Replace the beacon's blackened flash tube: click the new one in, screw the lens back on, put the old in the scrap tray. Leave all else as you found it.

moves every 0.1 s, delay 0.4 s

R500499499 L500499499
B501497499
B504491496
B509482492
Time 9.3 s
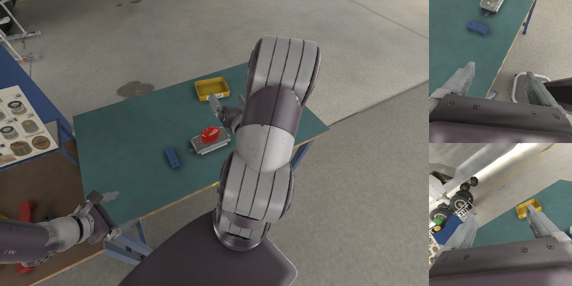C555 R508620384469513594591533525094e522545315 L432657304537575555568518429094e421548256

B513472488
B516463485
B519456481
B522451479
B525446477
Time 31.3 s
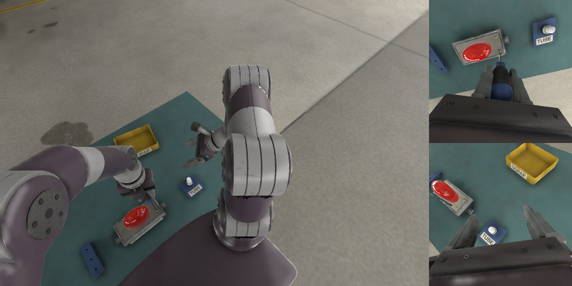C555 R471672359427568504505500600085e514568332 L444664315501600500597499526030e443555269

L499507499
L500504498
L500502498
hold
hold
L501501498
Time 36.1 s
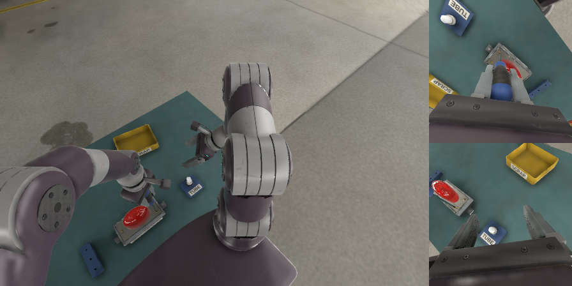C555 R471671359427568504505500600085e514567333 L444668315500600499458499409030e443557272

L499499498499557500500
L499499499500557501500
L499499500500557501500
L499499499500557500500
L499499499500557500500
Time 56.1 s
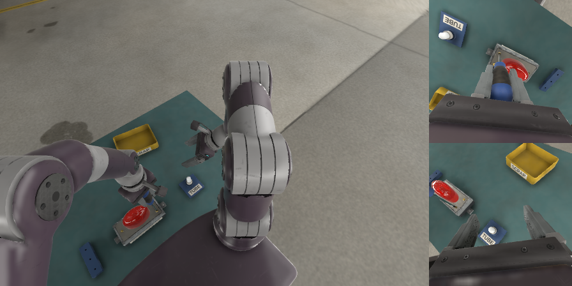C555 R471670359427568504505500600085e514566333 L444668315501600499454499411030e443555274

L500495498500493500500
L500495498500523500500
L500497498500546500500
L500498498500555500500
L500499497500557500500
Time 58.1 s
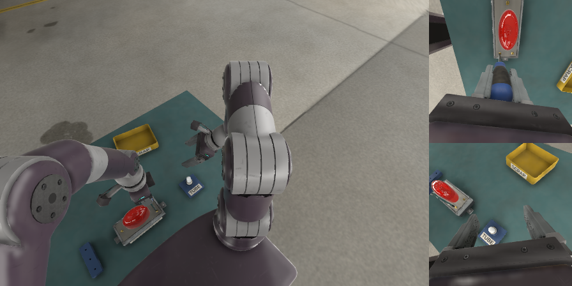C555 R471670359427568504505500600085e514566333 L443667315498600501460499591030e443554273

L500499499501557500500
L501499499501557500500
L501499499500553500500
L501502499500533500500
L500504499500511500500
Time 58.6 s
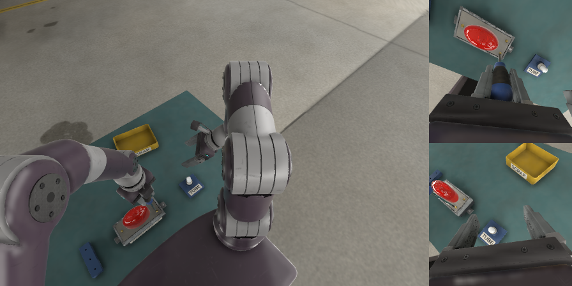C555 R471670359427568504505500600085e514566333 L443667315500600502562499578030e443553273

L500503499500502500500
hold
hold
L499500498500477500500
L499500498500454500500
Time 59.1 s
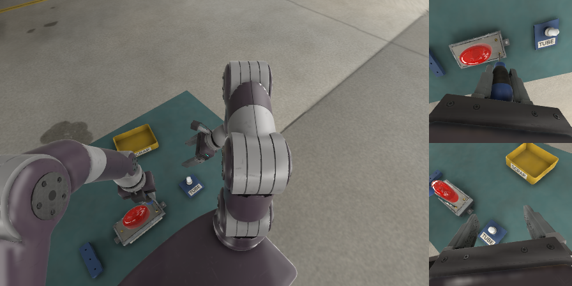C555 R471670359427568504505500600085e514566333 L444668315501600502596498527030e442554273

L499500497500447500500
L499500497500447500500
L499500497500446500500
L499500497500446500500
L499500497499446500500
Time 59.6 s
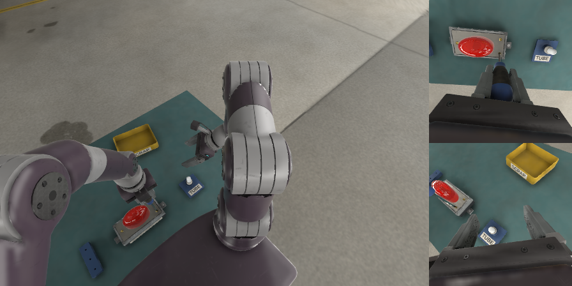C555 R471670359427568504505500600085e514566333 L444668315500600503575498566030e442554274

L499500498499446500500
L499500497499446500500
L500500497500446500500
L500500496500446500500
L500500497499446500500
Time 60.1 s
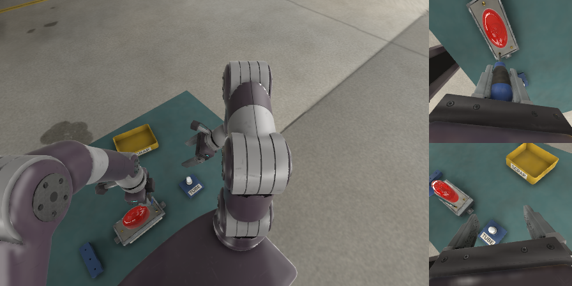C555 R471670359427568504505500600085e514566333 L443668315498600502483498598030e443554273

L500500497499446499500
L500500497500446500500
L501500497499446500500
L501500498499446500500
L501500498500446499500
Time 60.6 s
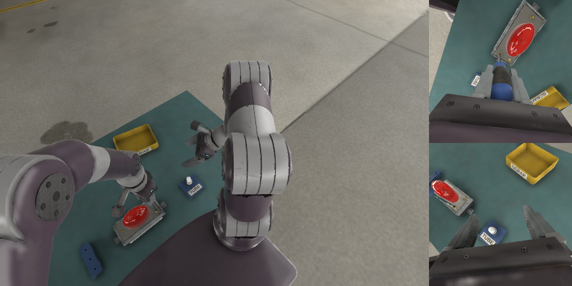C555 R471670359427568504505500600085e514566333 L443668314498600500407498536030e443554274

L501500498500446499500
L501500498500446499500
L501500499500446499500
L501500499499446499500
L501500499499450500500
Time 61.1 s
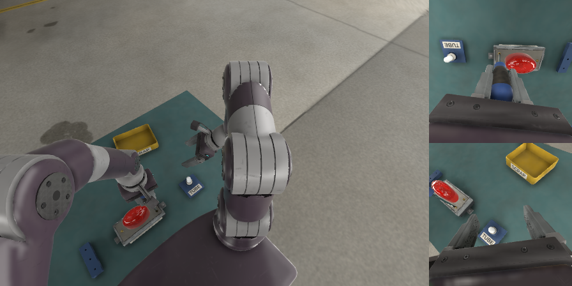C555 R471670359427568504505500600085e514566333 L444668314500600498422499438030e443555274

L500497498500469500500
L500495498
L500495498
hold
hold
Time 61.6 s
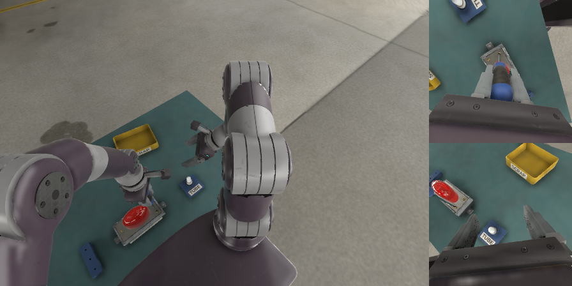C555 R471670359427568504505500600085e514566333 L444668315501600499506499400030e443555274

hold
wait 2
L500499499
hold
hold
L500497499500507500500
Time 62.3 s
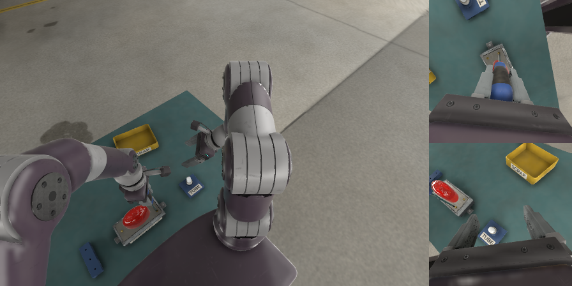C555 R471670359427568504505500600085e514566333 L444667314502600499509499400030e443554273

L500496498500516500500
L499495497501529500500
L498495497501540499500
L497495497501547499500
L497495498501549500500
L496495500501550501500
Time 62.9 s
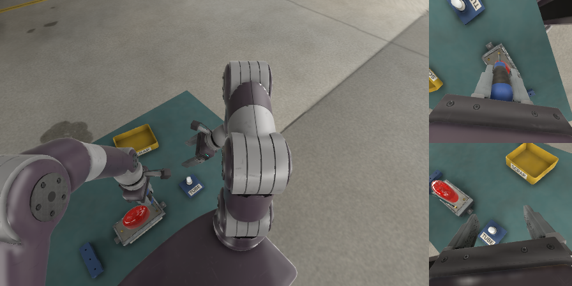C555 R471670359427568504505500600085e514566333 L445666314502600499492499400030e443554273

L494496502501551500500
L493498503501551500500
L492499504501551500500
L493499504501551501500
L493499505502551501500
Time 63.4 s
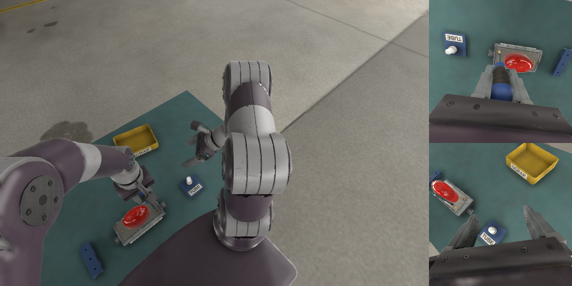C555 R471670359427568504505500600085e514566333 L443663315501600500416501446030e442552271

L493499506502551501500
L493499506501551501500
L495499505501551501500
L496499505501551501500
L496499505501551501500
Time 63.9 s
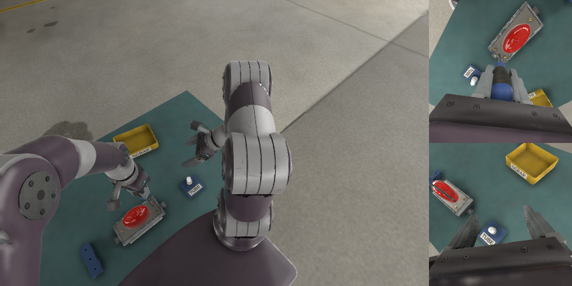C555 R471670359427568504505500600085e514566333 L439663318501600500408501539030e440553273

L497499504501550501500
L498499504501550501500
L498499503501551501500
L499500502501551501500
L500501501501551501500
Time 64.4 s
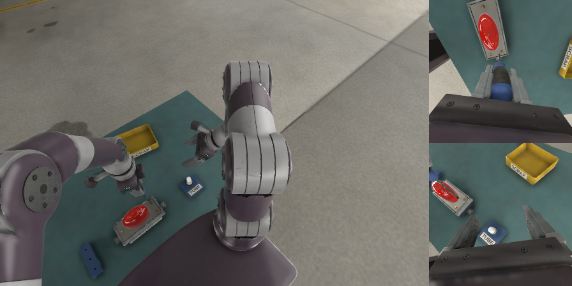C555 R471670359427568504505500600085e514566333 L436663322501600501481499598030e439554275

L501501500501549501500
L502501499501545501500
L502501498501533501500
L501501497500521500500
L501500498500510500500
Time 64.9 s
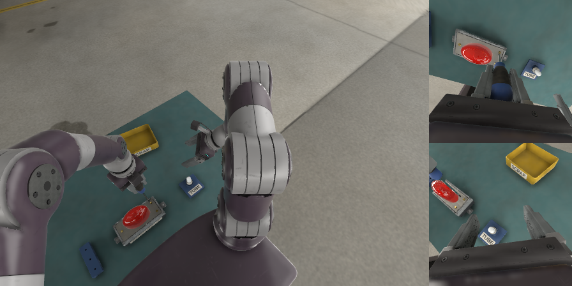C555 R471670359427568504505500600085e514566333 L436664324501600502570498572030e439555276

L500499499
hold
L500499498500500500500
L500500498
L500504498
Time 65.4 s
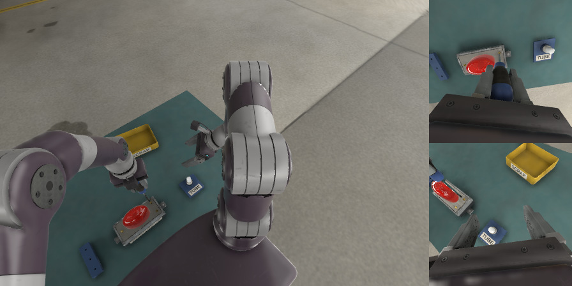C555 R471670359427568504505500600085e514566333 L437665324501600502594499534030e439556276

L500507498
L500507498
L500505498
L500504498
L499503498500496500500
L499503498500476500500
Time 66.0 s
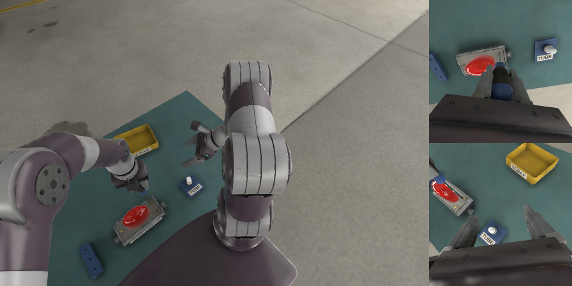C555 R471670359427568504505500600085e514566333 L437667324501600502594499534030e439557277

L498503498500455500500
L498502498500445500500
L498502497500442500500
L498502497500442500500
L499502496500443500500
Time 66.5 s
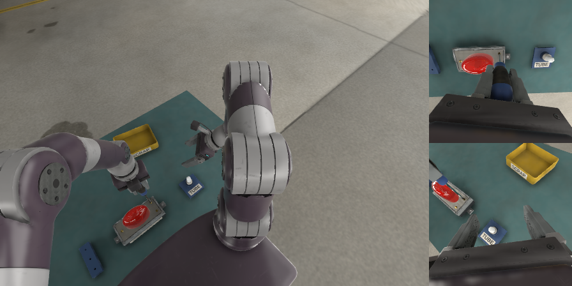C555 R471670359427568504505500600085e514566333 L437669324500600503583498556030e439558278

L499502496500443500500
L499502496500442500500
L499502497499442500500
L500502497499443500500
L500502496500442500500
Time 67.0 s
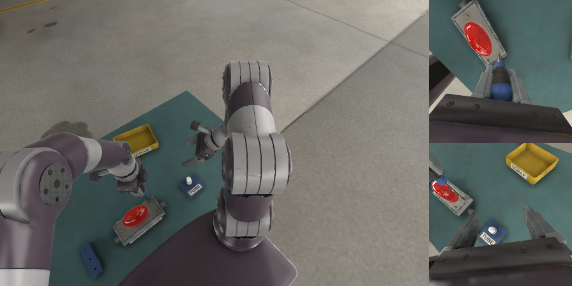C555 R471670359427568504505500600085e514566333 L436669324498600502489498599030e439558278

L501502496500442500500
L501502496500442499500
L501502497500442499500
L501502497500443499500
L501502498500443499500
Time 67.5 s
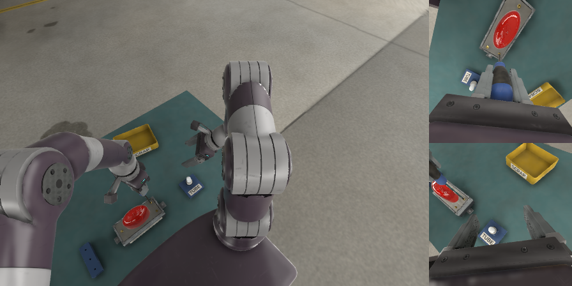C555 R471670359427568504505500600085e514566333 L436669323498600500407498536030e439558278

L501502498500442499500
L501502498500442499500
L501502499500442499500
L501502499500442499500
L501502499500442500500
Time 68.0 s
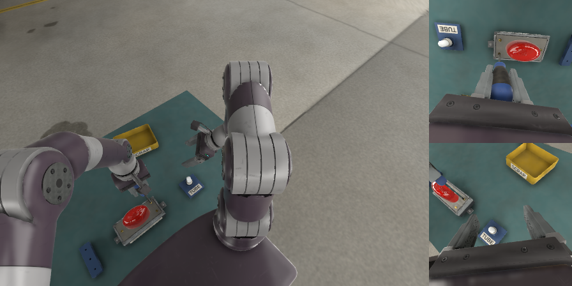C555 R471670359427568504505500600085e514566333 L437668323500600498425499434030e439559279

L500502499500446500500
L500502498500467499500
L500502498500488499500
hold
L500502498
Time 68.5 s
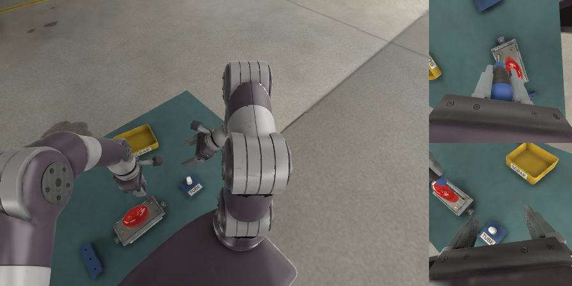C555 R471670359427568504505500600085e514566333 L438668323502600499523499403030e439559279

L500501498
L500498498
L499495498499504499500
L499495498499524499500
L499497497500546500500
L500498497500555500500
L500499497499556500500
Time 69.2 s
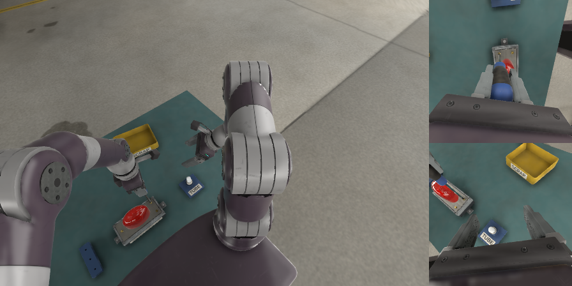C555 R471670359427568504505500600085e514566333 L437668323502600499542499409030e439558278

L499499498500557500500
L499499498500557500500
L499499498500557500500
L499499498500557501500
L499499498500557501500
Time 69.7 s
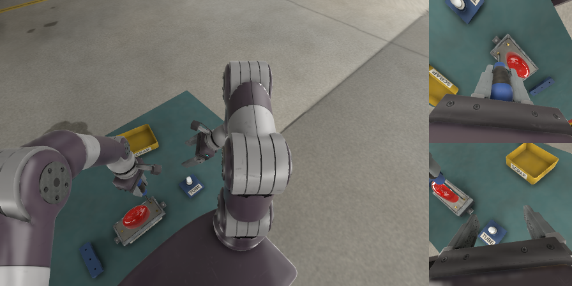C555 R471670359427568504505500600085e514566333 L437667323501600496464497407030e439558279

L499499498500557500500
L499499499500557500500
L498499499500557500500
L499499499500557500500
L499499500500557501500
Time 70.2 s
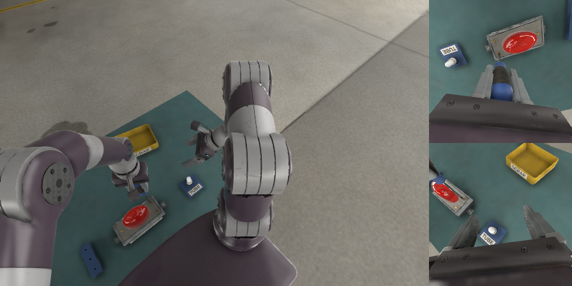C555 R471670359427568504505500600085e514566333 L437667323497600497401497489030e440558278

L499499500500557501500
L500499500500557500500
L500499499500557500500
L500498499500557500500
L500498500500557500500
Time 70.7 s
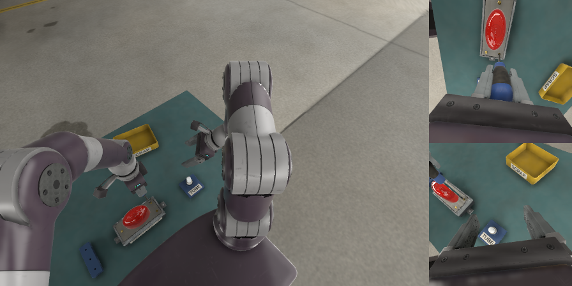C555 R471670359427568504505500600085e514566333 L436667323496600501444497583030e440557277

L501499499500557500500
L501500499501557500500
L501500499501553500500
L500502498500533500500
L500504498
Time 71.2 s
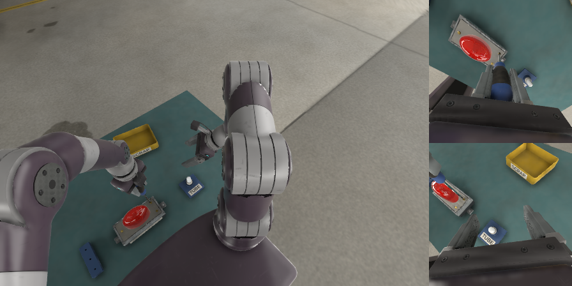C555 R471670359427568504505500600085e514566333 L436667324499600503547498588030e439556277

L500503499500502500500
hold
hold
L500501498500475500500
L499501497500451500500
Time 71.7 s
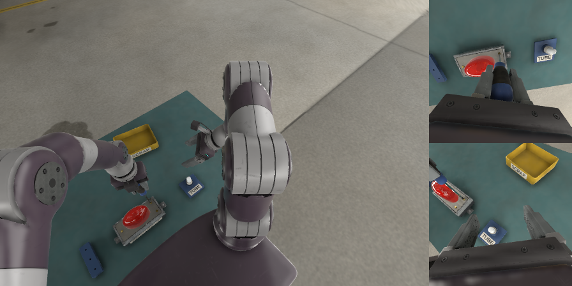C555 R471670359427568504505500600085e514566333 L437668324502600503594497534030e438557278

L499501497500443500500
L499501497500442500500
L499501497500442500500
L499501497500442500500
L499501497500442500500
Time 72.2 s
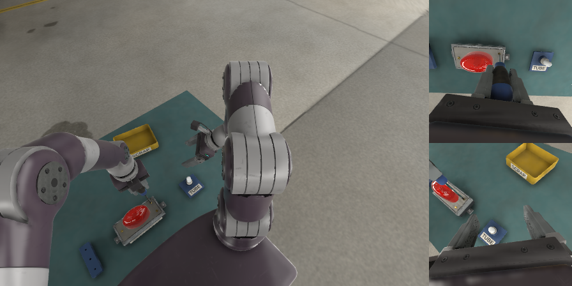C555 R471670359427568504505500600085e514566333 L436668324501600503576497564030e439557278

L499501497500442500500
L500501497500442500500
L500501497500442500500
L500501497500442500500
L500501497500442500500
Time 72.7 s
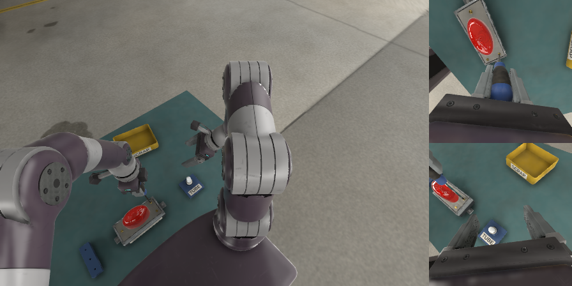C555 R471670359427568504505500600085e514566333 L436668323497600502478497598030e439557278

L500501497500442500500
L501500497500442500500
L501500497500442500500
L501500498500442500500
L500500498500442499500
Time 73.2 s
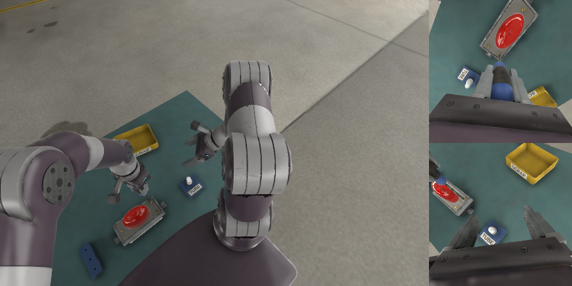C555 R471670359427568504505500600085e514566333 L436668323497600499404498526030e440558279

L500500498500443499500
L501500498499443500500
L501500499499443500500
L501500499500443500500
L500500498500447500500
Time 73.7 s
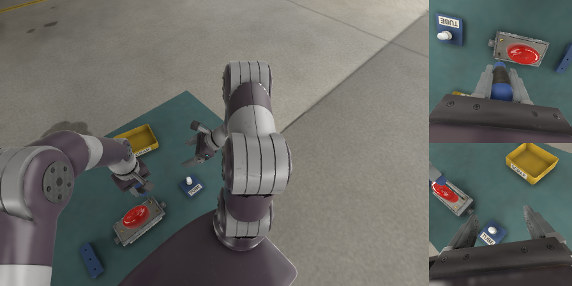C555 R471670359427568504505500600085e514566333 L437668323500600498433498426030e439558279

L500497498500467499500
L500495498499493500500
L500495498499523500500
L500497498500546500500
L500498498500555500500
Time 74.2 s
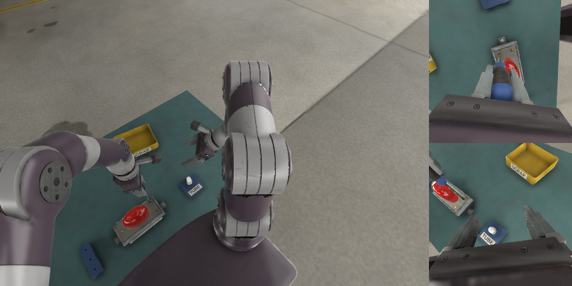C555 R471670359427568504505500600085e514566333 L437668323503600499533499406030e438558278

L499499497500557500500
L499499497500557500500
L499499498500557501500
L499499498500557501500
L499499498500557500500
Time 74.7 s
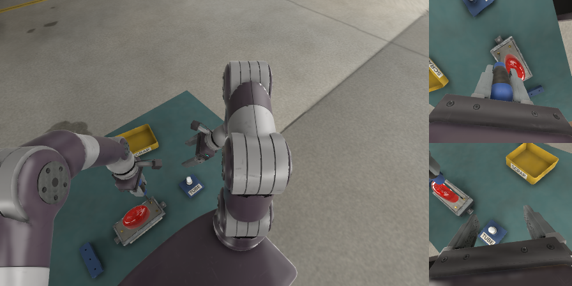C555 R471670359427568504505500600085e514566333 L437667323502600497486498401030e439558278

L498499498499557500500
L498499499500557501500
L499499499500557500500
L499499499500557500500
L499499500500557500500
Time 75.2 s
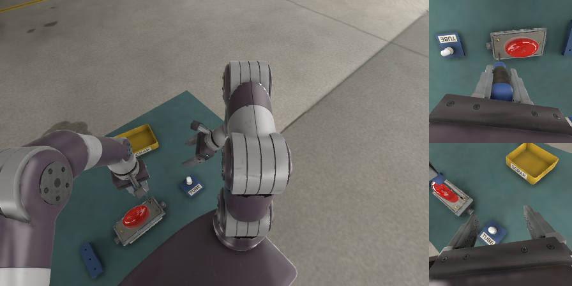C555 R471670359427568504505500600085e514566333 L437667322499600497406498467030e440557278

L499499500500557501500
L499499500500557501500
L500499500500557500500
L500498500500557500500
L500498499500557500500
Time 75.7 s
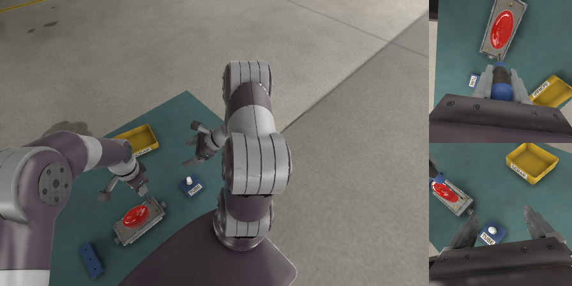C555 R471670359427568504505500600085e514566333 L436667323497600500427498569030e440557278

L501499499500557500500
L501499500500557500500
L501499500500557500500
L501499499501553500500
L500502498501533500500
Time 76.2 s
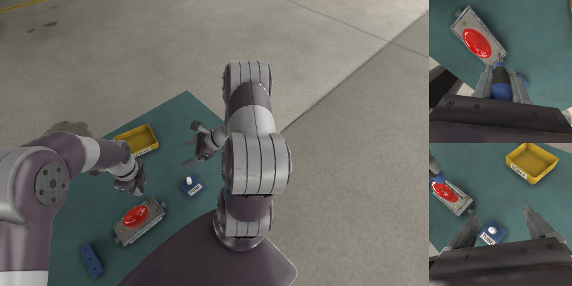C555 R471670359427568504505500600085e514566333 L436667323498600503527498596030e439556277

L500505498500512500500
hold
hold
hold
L499500498500476500500
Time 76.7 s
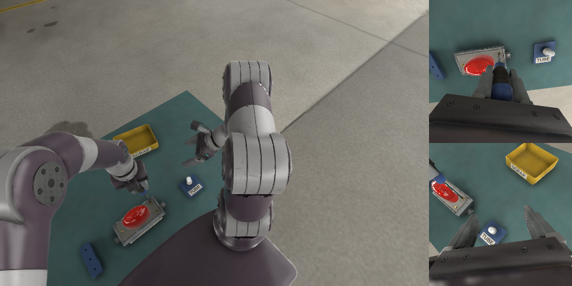C555 R471670359427568504505500600085e514566333 L437668324501600503593498535030e439557277

L499500498500451500500
L499500497500443500500
L499500497500444500500
L499500497500443500500
L499500497500443500500
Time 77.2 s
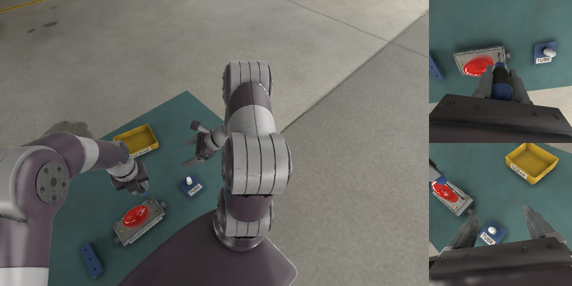C555 R471670359427568504505500600085e514566333 L437668324501600503588497547030e438557278

L499500497500443499500
L499500497499443499500
L499500497499443500500
L500500497499442500500
L500500496500442500500
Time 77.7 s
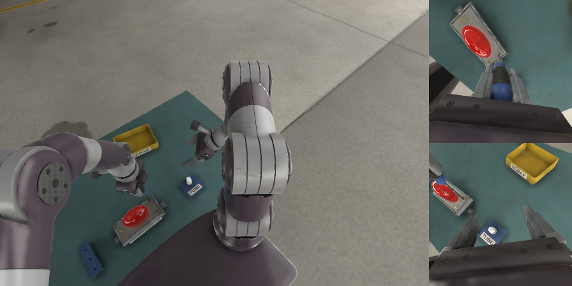C555 R471670359427568504505500600085e514566333 L436668323498600503499497600030e439557278

L501500496500443500500
L501500497499443500500
L501500498499443500500
L501500498500443499500
L500500498500443499500
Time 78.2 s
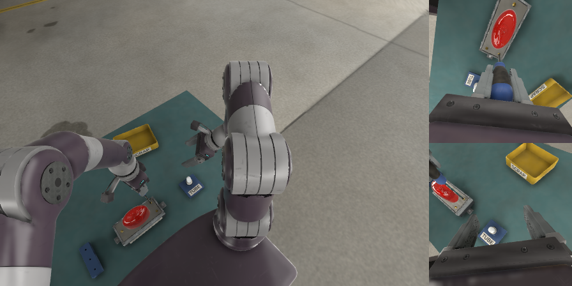C555 R471670359427568504505500600085e514566333 L436668323497600500411498545030e439558278

L501500498500443500500
L501500498499443500500
L501500499499443500500
L500500499500443500500
L500500499500443500500
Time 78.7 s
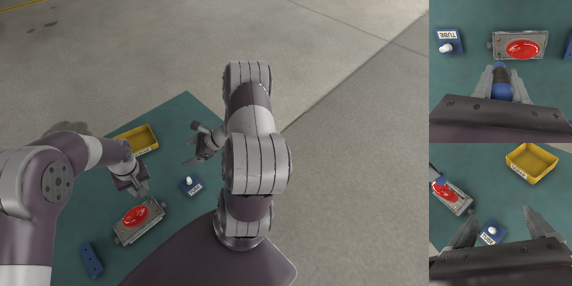C555 R471670359427568504505500600085e514566333 L437668323500600498419499442030e439558279

L500499499500447500500
L500497499500467500500
L499494498499492500500
L499494497499522500500
L500497498500546500500
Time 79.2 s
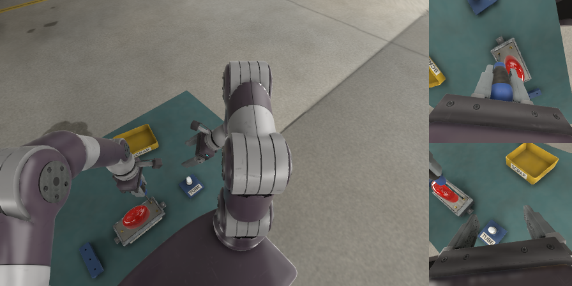C555 R471670359427568504505500600085e514566333 L437668323503600499514498401030e438558279

L500499498500556500500
L499499498500557500500
L499499498500557500500
L499499498500557500500
L499498498500557500500
